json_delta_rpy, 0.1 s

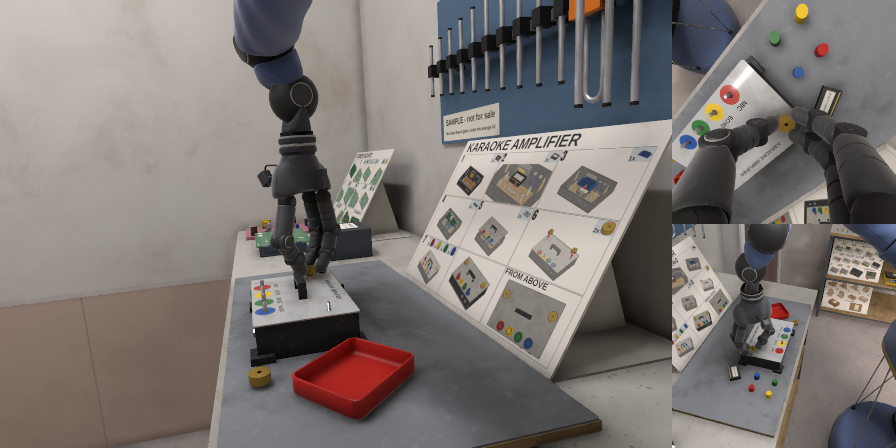R 676 9 85, 0 0 -100, 89 45 0, 13, tips 0 -19 176, 15 17 178, -15 17 178. Base. Camera 419 -614 252, 45 88 -16, 88 -46 -7

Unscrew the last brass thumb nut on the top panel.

{"arm": {"position": {"x": 0.4, "y": -0.6, "z": -0.3}, "rotation": {"roll": 0.0, "pitch": 0.0, "yaw": 10.1}, "grip": 0.00}}
